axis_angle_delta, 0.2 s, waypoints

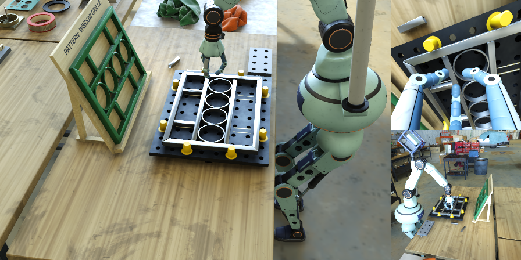R 420 43 109, 2 1 -100, -67 74 0, 31, tips 0 -23 147, 20 12 147, -21 12 147. Base. Camera 270 1486 1098, 11 -74 -67, -99 -14 -1

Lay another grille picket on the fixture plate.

position: 3.0 -4.7 0.0; rotation: 0.00 0.03 -1.00 14.5; gripper: 3.1; index: 0.1 0.0 0.0; middle: 0.0 0.0 0.0
base: 0.0 0.0 0.0
